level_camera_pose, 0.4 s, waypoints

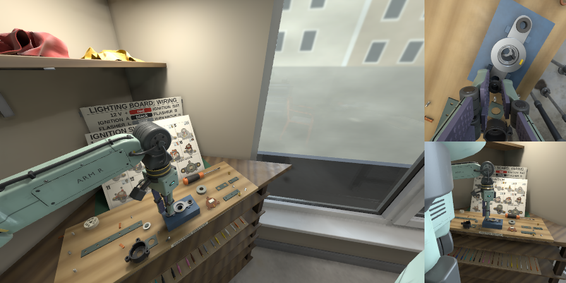R -144 396 303, 0 100 0, 86 0 -51, 14. Base. Camera 484, 0 47 88, 100 0 0
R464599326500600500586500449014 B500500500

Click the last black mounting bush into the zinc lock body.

R465601326500600500586500449009
